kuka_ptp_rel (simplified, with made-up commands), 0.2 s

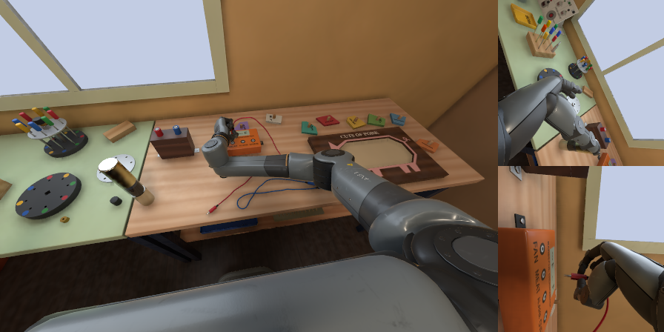R joints 57 22 -80 76 -17 -81 50, 684 -34 117, 54 -68 -50, 84 44 31, 1, tips 17 33 107, 25 56 109, 6 45 64, -14 43 57. L joints -39 31 71 118 -80 69 -115, 322 515 358, 77 -61 -18, -50 -76 41, 96, tips 17 13 122, 29 -106 124, 6 -107 125, -18 -107 121. Torso joints 756. Base. Head -9 53. Camera 123 -11 600, 59 -9 -80, -16 -99 0

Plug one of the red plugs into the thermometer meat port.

R: PTP_REL {A1 -0.90, A2 -1.34, A3 -0.96, A4 -2.98, A5 -1.11, A6 1.29, A7 1.79}
R: GRIP(0.3)
L: PTP_REL {A1 0.01, A2 -0.02, A3 0.01, A4 -0.08, A5 0.04, A6 0.03, A7 -0.08}
